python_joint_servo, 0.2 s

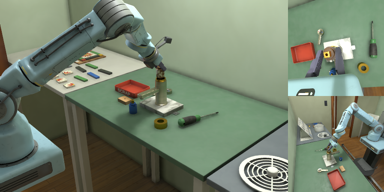R joints 29 57 54 94 -111 42 -115, 739 27 190, 65 0 -76, 0 -100 0, 33. Torso joints 587. Base. Camera -192 -950 680, 59 70 -42, 75 -66 -4
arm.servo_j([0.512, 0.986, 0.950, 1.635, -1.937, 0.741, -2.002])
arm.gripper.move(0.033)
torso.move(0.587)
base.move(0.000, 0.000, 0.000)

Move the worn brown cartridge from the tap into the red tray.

arm.servo_j([0.478, 0.992, 0.994, 1.605, -1.883, 0.769, -2.098])
arm.gripper.move(0.000)
